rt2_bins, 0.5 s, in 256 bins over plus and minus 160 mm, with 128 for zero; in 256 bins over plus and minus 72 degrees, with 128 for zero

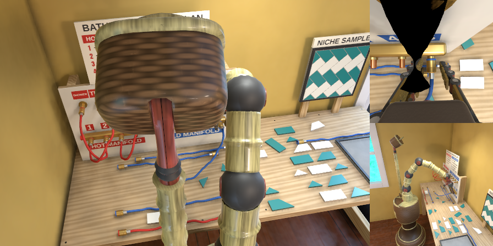R 647 -267 175, 37 -7 -93, -19 -98 0, 38. Base. Camera -318 268 1057, 73 -27 -62, -37 -93 -3

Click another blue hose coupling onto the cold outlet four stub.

0 114 163 149 129 122 143 182 128 128 128
